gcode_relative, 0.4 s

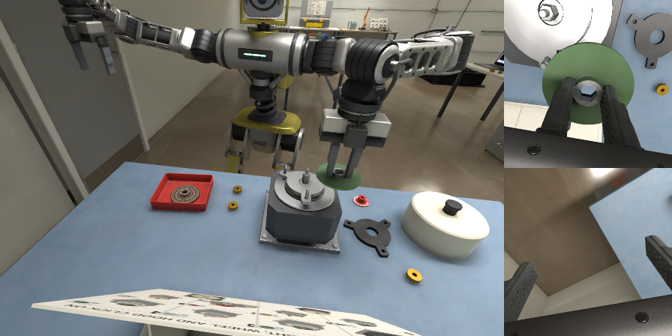R 351 -420 332, 0 0 -100, 7 100 0, 110. L 441 321 222, 0 0 -100, -18 98 0, 27. Base. Camera 875 290 498, -77 -29 -57, -37 93 2

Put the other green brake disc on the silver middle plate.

T2 G91 G1 X-36.5 Y-56.1 Z-13.9 A0.0 B0.0 C1.9 S16.4
